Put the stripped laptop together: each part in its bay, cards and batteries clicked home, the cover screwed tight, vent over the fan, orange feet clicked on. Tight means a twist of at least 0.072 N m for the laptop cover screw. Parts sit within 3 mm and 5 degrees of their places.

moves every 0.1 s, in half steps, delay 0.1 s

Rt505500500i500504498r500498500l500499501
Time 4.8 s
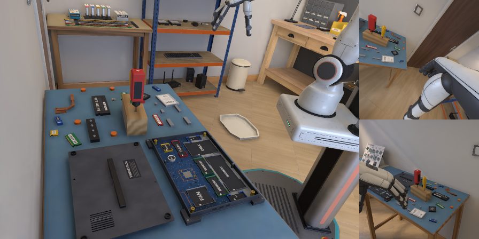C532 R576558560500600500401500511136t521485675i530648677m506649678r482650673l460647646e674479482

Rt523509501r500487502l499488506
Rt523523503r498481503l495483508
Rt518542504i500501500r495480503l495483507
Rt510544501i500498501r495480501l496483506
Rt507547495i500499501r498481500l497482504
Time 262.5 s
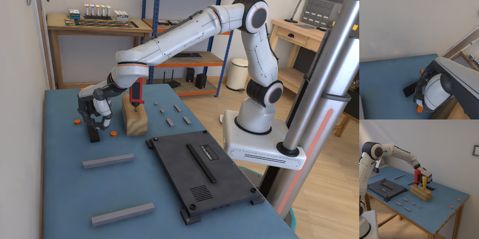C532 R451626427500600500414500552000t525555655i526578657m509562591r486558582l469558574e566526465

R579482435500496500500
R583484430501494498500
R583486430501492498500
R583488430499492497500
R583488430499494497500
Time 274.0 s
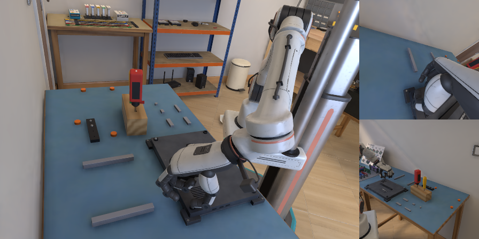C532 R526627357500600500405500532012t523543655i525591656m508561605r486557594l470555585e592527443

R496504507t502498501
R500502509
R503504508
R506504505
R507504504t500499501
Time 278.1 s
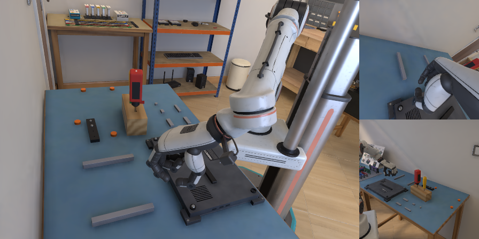C532 R515619368500600500407500536003t524548653i525584656m508561604r486557593l470556584e590523450

R422486577500512500500t500499502i500502502m499500502r500500502l500499502
R421488579501514503500t500500501l500500501
R420492581501514503500i500502501
R421492579502514501500i500501500m500500501
R422492577502514501500
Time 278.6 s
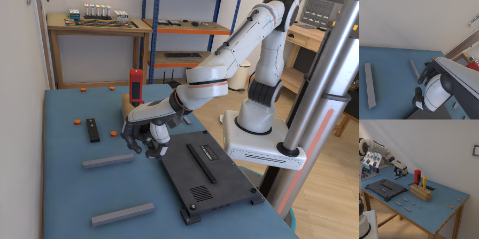C532 R494616389501600500411501546003t524549654i526584657m508562605r486557594l470555584e585521458

R422494577501514503500
R424496578501514503500
R424498578501514503500
R421500579501514503500
R421502579501514503500i499500500m501500500
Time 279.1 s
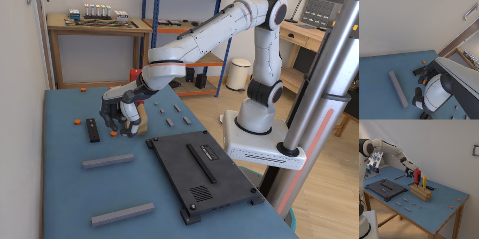C532 R473615410501600500418501557003t524549654i526584657m508562605r486557594l470555585e577522462

R421502579502512501500
R425506576502512501500
R430512570501510503500
R438516563501508503500
R452522550
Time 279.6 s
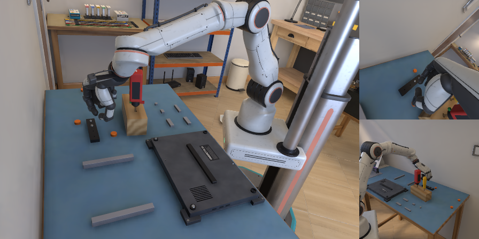C532 R452617430501600500425501566003t524549654i525585657m509562605r486557594l470555585e566527465

R471526530501502503500
R486518513
hold
R502496501
hold
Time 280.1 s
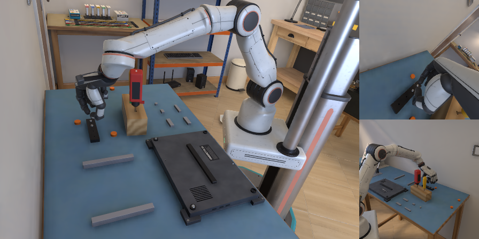C532 R444622438501600500426500568003t524549654i525585657m509562605r486557594l470555585e560530466

hold
hold
R504498500
R504496500
hold
R502498501
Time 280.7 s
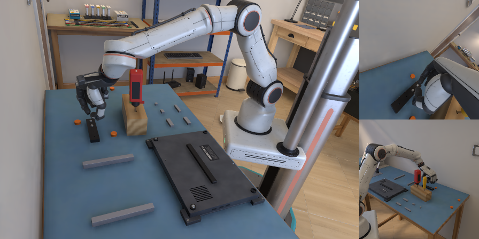C532 R445622438500600500426500568003t524549654i525585657m509562605r486557594l470555585e561529466

hold
hold
R502520501
R502540501
R502546501
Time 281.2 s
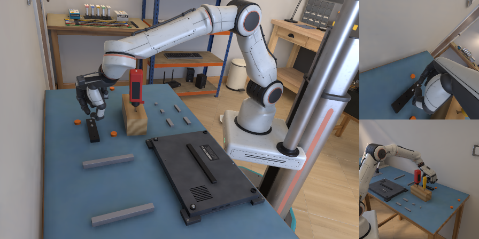C532 R445623438500600500426500568003t524549654i525585657m509562605r486557594l470555585e560530465

R501534503499502502500
R503524504
R504518502
R502508501
hold
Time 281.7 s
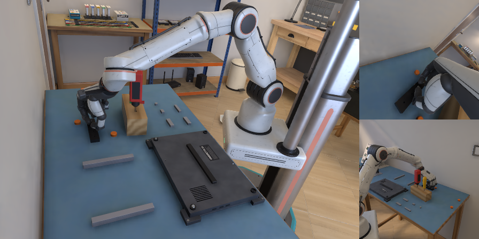C532 R445633438500600500427500568003t524549654i525584656m509562605r486557594l470555585e558532464

hold
R502498501t500505500i500496501
R504494502
hold
Rt500503500i501495500
Rt500503500i501495500
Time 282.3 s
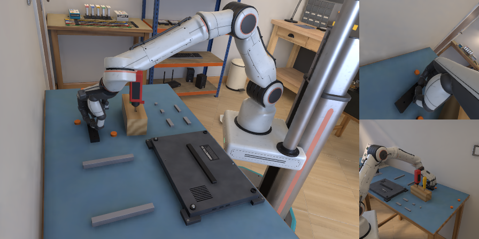C532 R445632438500600500427500568000t524554654i526581657m509561605r486557594l470555585e558532464

Rt500503500i501495500
Rt500499500i500499500
R502498501t500502498i500497498m500500499r500500499l500500499
Rt501505497i501495496m500500496r500500496l501500496
Rt501507496i501493496m500499495
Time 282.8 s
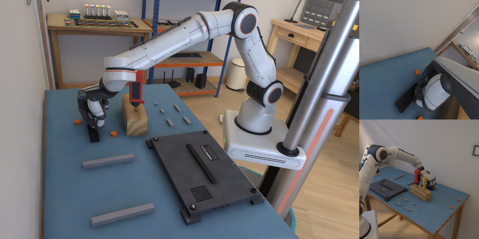C532 R445632438500600500427500568000t524554655i526577657m509561605r486557593l470555584e558532464

Rm500500495r500500496l501501496
R502494501t501508496m500500495r500500496l501501496
R502490501t501506497i501495497m500500495r500500496
R502480501m500500496r500501496l500501497
R503474499m500500496r500501496l500501497
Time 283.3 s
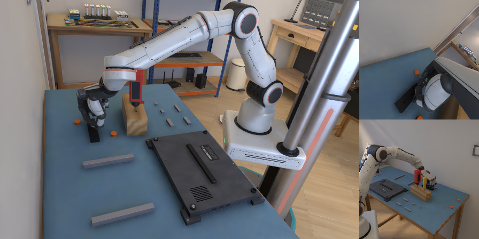C532 R445631438500600500427500568000t524554655i526577657m509561596r486557586l470557578e559532464

R513464489m500500496r499501496l500501497
R528456472m500500496r499501496l500501497
R545448451
R559446438m500502498r500502498l500501498
R569452432t501507497i501494497m500502498r500502498
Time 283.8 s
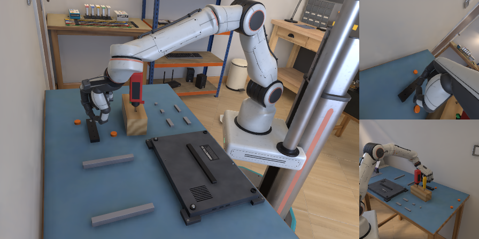C532 R451620430499600500427499568000t524554655i526577657m509561591r486558581l469558574e563528464

R577456429t501508497i501493497l500501499
R582464432t501508496m500501499r499502499
R585470436499498497500
R589476440499496497500
R595482443499494497500i502493496
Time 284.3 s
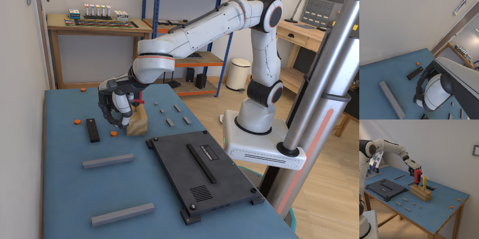C532 R472610411499600500426499568000t524554655i526577657m509564589r485561580l469560572e574524461

R599490447499492497500
R602494451499490497500
R606496456499488497500
R607498458501486498500
R608502461501486498500
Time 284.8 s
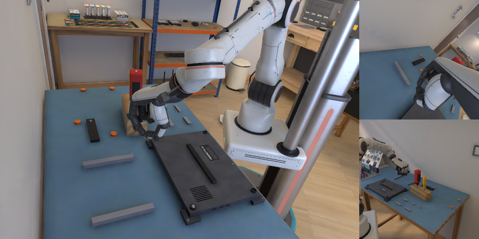C532 R499608397499600500421499561000t524555654i527577658m509564589r485561580l469560572e587519462

R607504463499486497500
R607504467499484497500
R606506469499484497500
R609506471499484497500
R609506473499486497500
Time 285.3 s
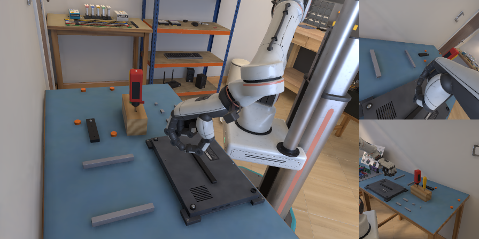C532 R527609387498600500413499549000t524555654i527577658m509564589r485561580l469560572e598515466

R609508473500486496500
R607510472500486496500
R606512473501486498500
R607512476501488498500
R601516478499490497500
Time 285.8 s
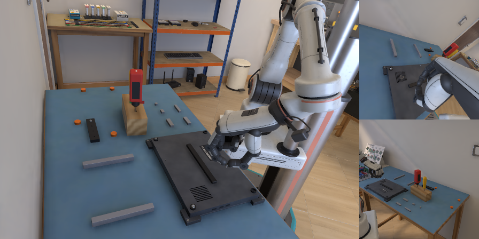C532 R556612379498600500407498538000t524555654i527577658m509564589r485561580l469560572e605514468

R589518480499490497500
R568522486
R548524491500496496500
R522516496
R507506499
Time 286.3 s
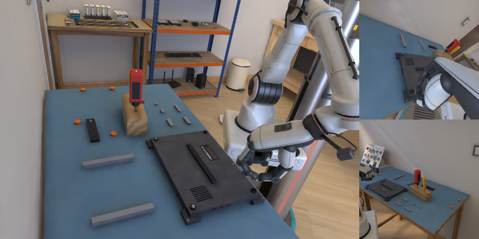C532 R575617374499600500405499532000t524555654i527577658m509564589r485561580l469560572e609515465

hold
Rt502507497
hold
hold
R496498503
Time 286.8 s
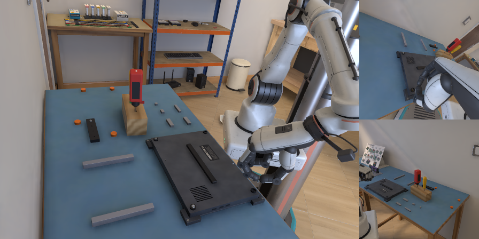C532 R576618374500600500405500532000t525555655i527577657m509564589r485561580l469560572e609515465

hold
hold
R499500502
hold
hold
R499514502
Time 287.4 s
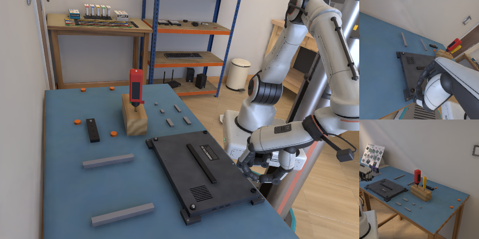C532 R575618374500600500405500532000t525555655i527577657m509564589r485561580l469560572e609515465

R498528504
R498532504
R500526504498500499500
R501520503
R499516502
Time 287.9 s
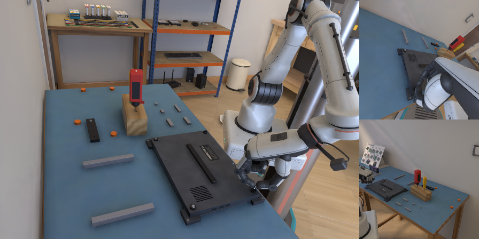C532 R575625375500600500405500532000t525555655i527577657m509564589r485561580l469560572e609515463

R499510502
R499506502
hold
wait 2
R499500502
Rt502507497i500492495
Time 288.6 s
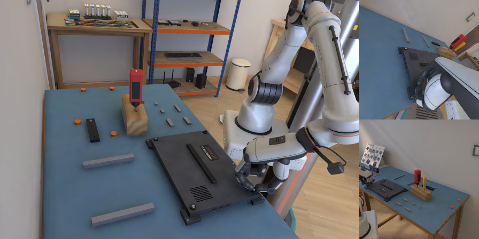C532 R575627375500600500405500532000t525555655i527577657m509564589r485561580l469560572e609516462

hold
hold
R499500502t501504498i501496497
R499502502t501503499i501497498m500500501l501499501
Rm500500502r500499501
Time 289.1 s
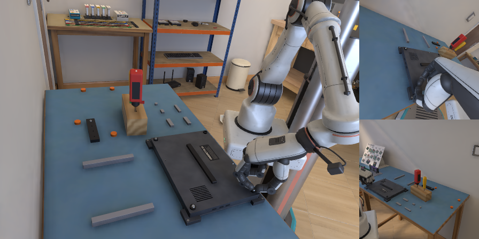C532 R575627375500600500405500532000t525554655i526577657m509564589r485561580l469560572e609516461

R499502502r500499502l501499502
Rt501504498i500496498
Rt501505498r500501500l501500500
Rt501506497i501495497m500500499r500501498l500501499
Rt501507497i501494497
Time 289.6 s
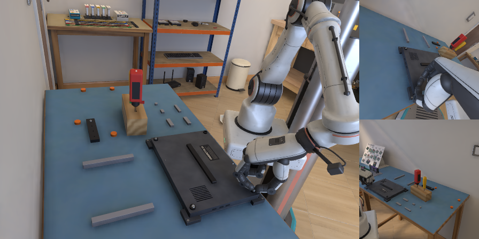C532 R575627375500600500405500532000t525554655i526577656m509564591r485560582l469558574e609516461

Rt501505498i501495498
Rt500502499i500498499r500500501l501499500
R499500502t500499500i500501500m500500501l501499501
Rt500498500i500502500
Rt500497500i500503500
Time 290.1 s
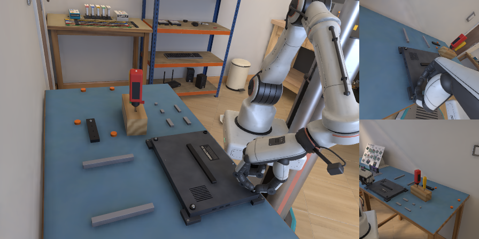C532 R575627375500600500405500532000t525554655i526577656m509564590r486561581l469558573e609516461

Rt500497500i499503500
Rt500494500i499508500m500500503r500499502l500499502
Rt500490500i499511500m500500506l500500505
Rt500492500i499510500m499498510r500496506l501499504
Rm499498510r500496506l501499503
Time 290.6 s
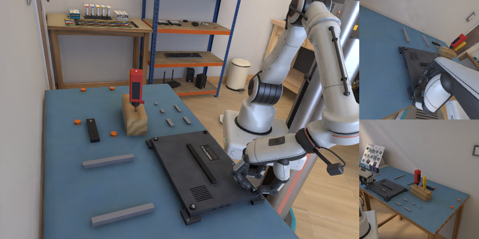C532 R575628375500600500405500532010t525545655i525588656m509564595r486560583l469558577e609516461

Rr500497506l502497505
Rm500500503r500500503l501498506
Rm500500502r500500503l501498504
Rm500500502r500500503l500500502
Rr500500503l500500501
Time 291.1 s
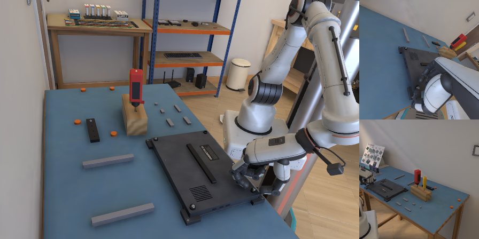C532 R575628375500600500405500532013t525542655i525592656m509561604r486556591l470555584e609516461

R499496502r500501502
R499492502
R498488504
R494486504
R483488507
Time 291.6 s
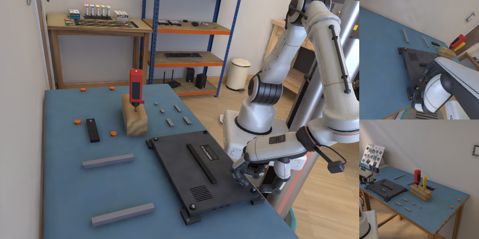C532 R575626375500600500405500532013t525542655i525592656m509561605r486557593l469555584e609516462

R475492510
R477500510
R482504509
R491508504501500503500
R496510503
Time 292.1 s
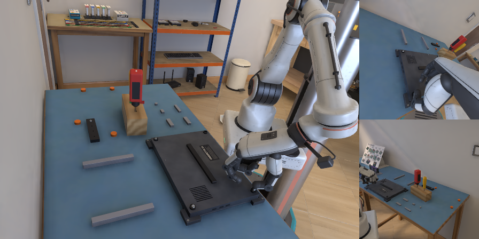C532 R570625377501600500405501532013t525542655i525592656m509561605r486557593l469555584e608515464

R501510503
R501506503
R500502504
R497500505
R496500503
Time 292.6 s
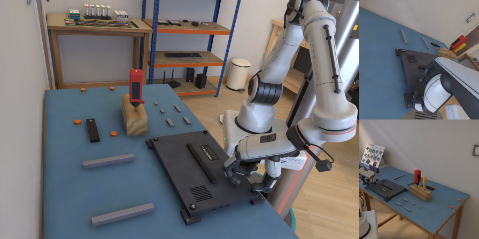C532 R569627377499600500405499532013t525542655i525592656m509561605r486557593l469555584e608515463

R496500500
R499500497
R502500496t500501500
R504500497
R504500500
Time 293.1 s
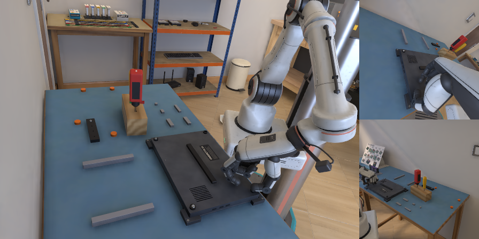C532 R569627376500600500405500532012t525543654i525592656m509561605r486557593l469555584e608515462

R504500505
R504500506t499499501
R501500507
R497500505
R495500504
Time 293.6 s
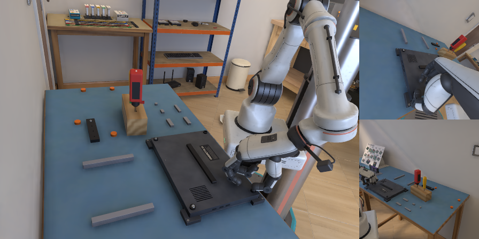C532 R570627377500600500405500532012t524543655i525592656m509561605r486557593l469555584e608515463

R494500504t500499500
R495500502
R496500500
R498500499
R502500501
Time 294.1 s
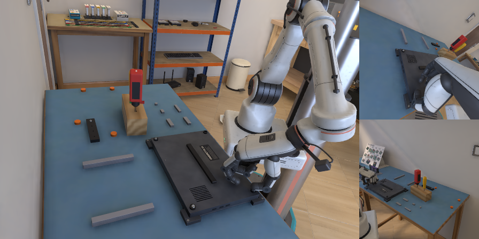C532 R569627377500600500405500532013t524542654i525592656m509561605r486557593l469555584e608515463

Rt500500501
R502500501
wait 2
R499498502t501501500i500497500
R499496502t500504500i500495500
R499490502
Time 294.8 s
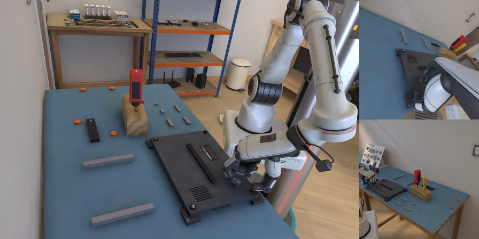C532 R569627377500600500405500532012t524543655i525590656m509561605r486557593l469555584e608515463

R496484503t500504500i500495500
R479476510500502500500
R455472517500504500500t500502500
R429472529500506500500t500500499i500498499
R410474535500508500500t501505497i501493497m500501497r500501497l501501497
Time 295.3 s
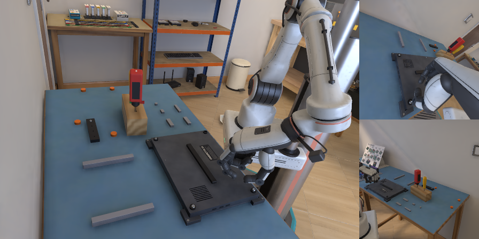C532 R563622379500600500406500534004t524548655i525586657m509561605r486557593l469555584e607514465

R400478536500510500500t500499500i500499500m500501501r500501500l501500500
R398482537500512500500t501503499i501496498m500500499r500500499l501501499
R397484539499514502500t500499502i500503502m500500503r500500502l500500502
R395484538499514502500i500502501
R396484536501514503500i499502501
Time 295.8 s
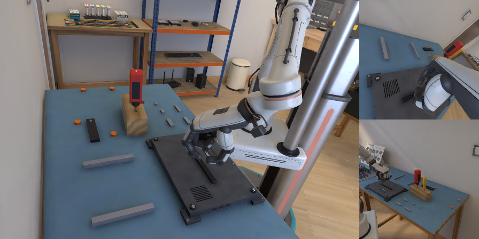C532 R536617389501600500410501543001t525550654i526583656m509561605r486557593l470556584e602514470

R396486536501516503500
R397488535501516503500
R395488534500516504500
R395488534500516504500
R393488533501516503500
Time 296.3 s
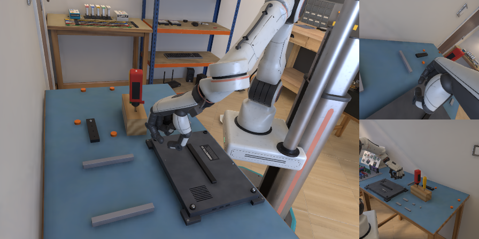C532 R508613398501600500417501556003t525549655i525585657m509562606r486557594l470556585e593515467

R393490533501516503500
R394492536501516503500
R397494539501516503500
R398496545501516503500
R404500552498516504500
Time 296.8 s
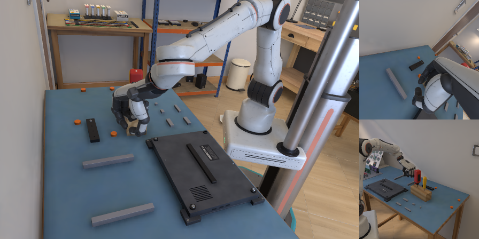C532 R480612408501600500426501567003t525549655i525585657m509562606r486557594l470556585e580521461

R409504559498514504500
R413506568501514503500
R420510573501514503500
R426514579501512503500
R433516582501512503500
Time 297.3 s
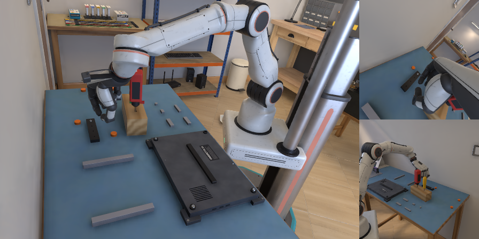C532 R456614426501600500436501577003t525549655i525585657m509562606r486557594l470556585e566528461

R441520580501510503500
R449524573501508503500
R463528555501506503500
R476526537i501500500m499500500
R491518518501502503500
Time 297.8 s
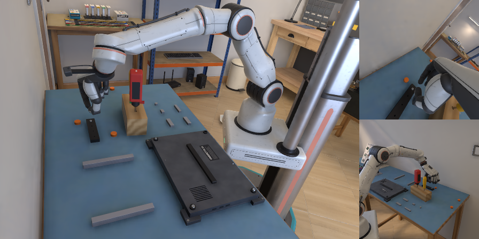C532 R442620444501600500442501581003t525549655i525585657m509562606r486557594l470556585e556533465

R499504506
Ri499500500m501500500
Rm501500500
hold
hold
R504498502
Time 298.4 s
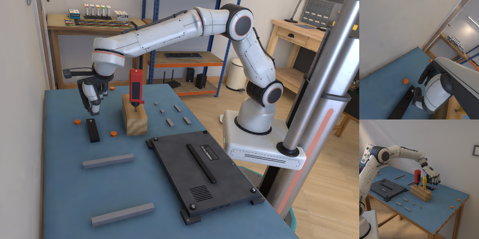C532 R441622446500600500442500582003t525549655i525585657m509562606r486557594l470556585e555534465

R504498500
R504496500
hold
hold
hold
R502520501
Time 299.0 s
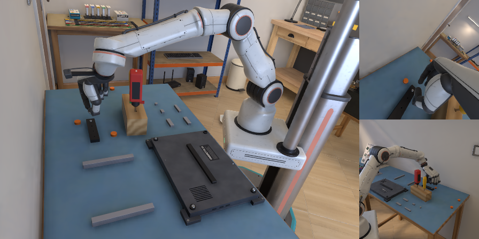C532 R442622445500600500442500582003t525549655i525585657m509562606r486557594l470556585e556533465

R502540501
R502546501
R504534502
R504526502
R502516501
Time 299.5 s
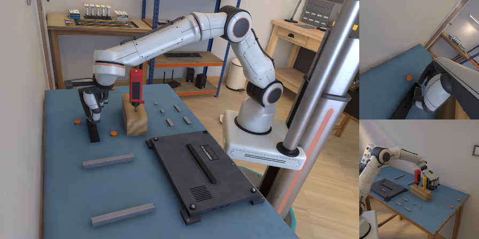C532 R442631445500600500442500582003t525549655i525585657m509562606r486557594l470556585e554535464

R502508501
hold
hold
R502498501t500505500i501496501
R502496501
Ri500495501
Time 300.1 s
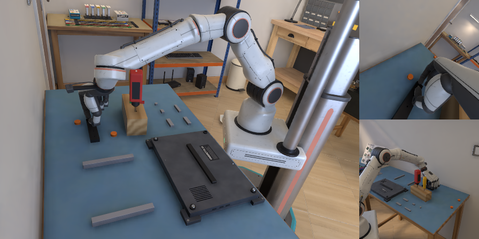C532 R442633445500600500442500582002t525550655i526584656m509562606r486557594l470556585e554536464

R504496502t500504500i500495500
Ri500495500
Rt500504500i501494500
R501498503t500500499i500498499
Rt500504497i501496497m500500497r500500497l501500497
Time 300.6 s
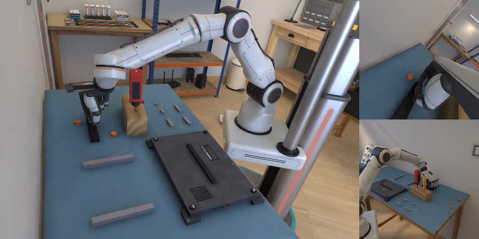C532 R442632445500600500442500582000t525555656i526577658m509561605r486557594l470556585e554536464

Rt501507495i501494495m500499495r500500496
Rr500500496l501501496
R502496501t501508496i501493496m500500495r500500496l501501496
R502494501m500500495r500500496
R502488501r500500496l501501497
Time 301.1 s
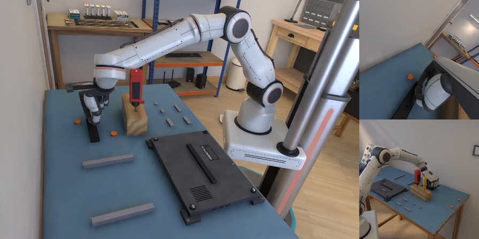C532 R442632445500600500442500582000t525554655i526577657m509561599r486557588l470557580e554536464

R502480501t500506497i501495498m500500496r499501496l500501497
R503474499t500504498i500497499m500500496r499501496l500501497
R507470481m500501496l500501497
R516468461498498499500i501496498r500502498l500501498
R529470439m500502499
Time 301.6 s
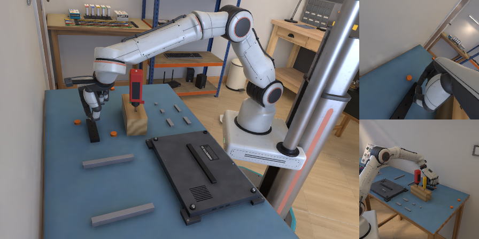C532 R442626442500600500442500581000t524555655i526578657m510562593r486558583l470558575e555535464

R542474423500496500500
R554478417
R565478421500496500500r499501499
R576480431500496500500t501504498m500500499
R586484443498494499500t501505497i501495497m500500498r500501498l500500499
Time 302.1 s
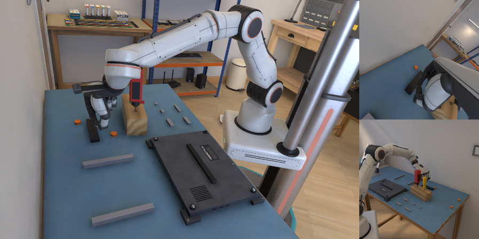C532 R456620422499600500439499579000t524555655i526577657m510563592r486560582l469559574e561533458

R595488459499494497500t501506497i501494497r500501498
R600486471499494497500t501507497m500501498l500500499
R604488481498494499500i501493496
R607490488498494499500t501508497i501492496l500501499
R608492495501494498500t501508496r500501499
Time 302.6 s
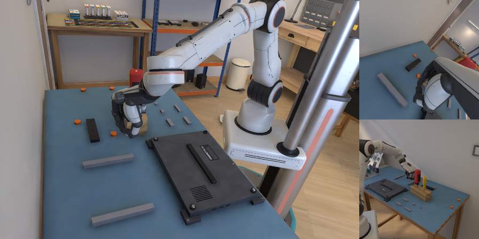C532 R481617412499600500435499576000t525555655i526577657m510564589r486561580l469559573e576523459

R608494499502496496500
R607496501500496496500
R607496501499494497500
R608496504499494497500
R605498505502494496500
